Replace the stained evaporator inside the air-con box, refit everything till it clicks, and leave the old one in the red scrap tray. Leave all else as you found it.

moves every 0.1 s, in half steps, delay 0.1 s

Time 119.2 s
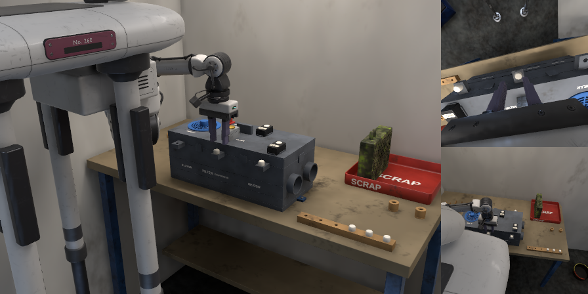C522 R496626580501600501419500559034e411581609

R581486442
R586488439
R586488436
R586486436e621468493
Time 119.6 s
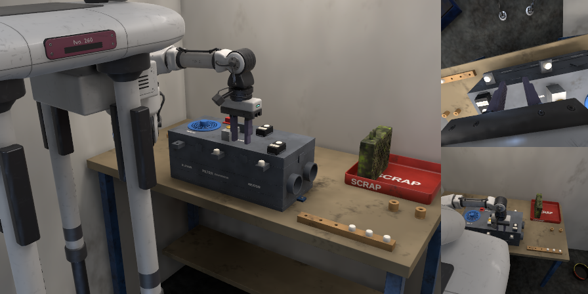C522 R514623568500600501419500559034e433573613

R587488437e617470485
R587488437e615476477
R587498437e610486473
R585512440e605492467
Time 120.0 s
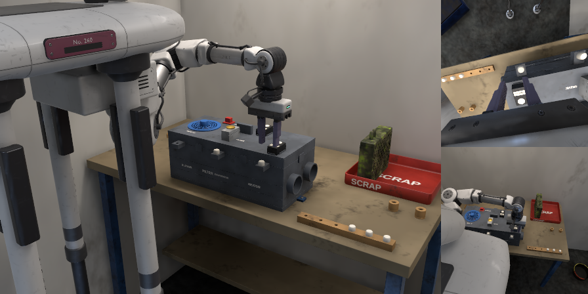C522 R533620555500600500419500559034e459567611

R581532442e598504467
R574550445e589518468
R569564449e584530469
R568568453e579532466
